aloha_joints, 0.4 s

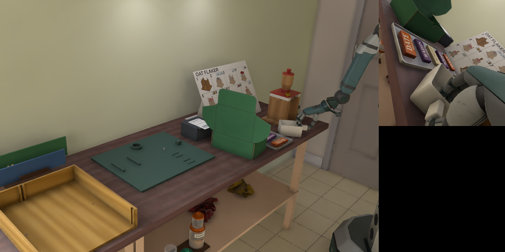R joints -91 46 119 -36 -7, 36 553 847, 7 23 -97, -13 97 22, 30, tips 15 24 124, 21 68 125, 4 69 126. Torso joints 666. Base. Camera -1871 794 1613, 90 18 -40, 21 -98 5
[-1.595, 0.802, 2.082, -0.620, -0.129, 0.31, 0.015, 0.024, 0.124, 0.021, 0.068, 0.125, 0.004, 0.069, 0.126, 0.666, 0.000, 0.000, 0.000]

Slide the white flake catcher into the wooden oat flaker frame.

[-1.594, 0.737, 2.107, -0.583, -0.129, 0.16, 0.017, 0.041, 0.120, 0.020, 0.056, 0.122, 0.004, 0.062, 0.124, 0.666, 0.000, 0.000, 0.000]
